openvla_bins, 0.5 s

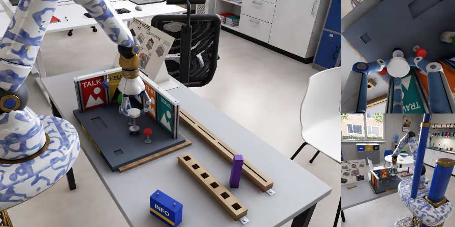R -138 -7 1139, -1 84 55, 45 -49 75, 45, tips 0 -30 146, 26 16 146, -28 15 146. Base. Camera 735, 2 -84 -54

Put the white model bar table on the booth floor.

129 138 133 128 128 128 55 128 128 128 128 128 128 128 128 128 128 128 128
